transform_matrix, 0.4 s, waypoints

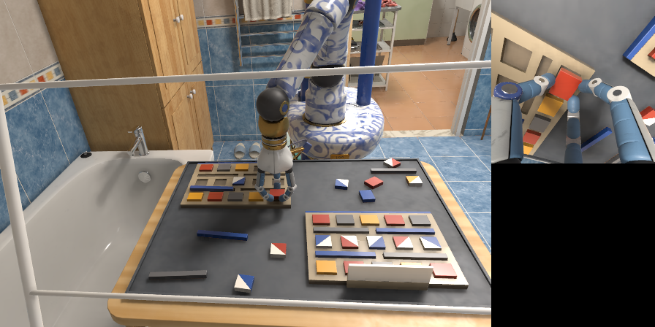R 496 -154 45, -1 0 -100, 100 0 -1, 30, tips 0 -35 147, 14 9 146, -14 9 146. Base. Camera 1232 -104 593, -84 -14 -52, -12 99 -8
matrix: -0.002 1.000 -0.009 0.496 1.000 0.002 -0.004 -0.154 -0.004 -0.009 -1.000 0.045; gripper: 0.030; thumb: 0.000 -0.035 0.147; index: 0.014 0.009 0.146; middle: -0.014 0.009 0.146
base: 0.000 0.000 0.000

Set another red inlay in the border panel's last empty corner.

matrix: -0.001 1.000 -0.013 0.495 1.000 0.001 -0.004 -0.154 -0.004 -0.013 -1.000 0.038; gripper: 0.015; thumb: 0.000 -0.030 0.145; index: 0.013 0.005 0.145; middle: -0.012 0.005 0.145
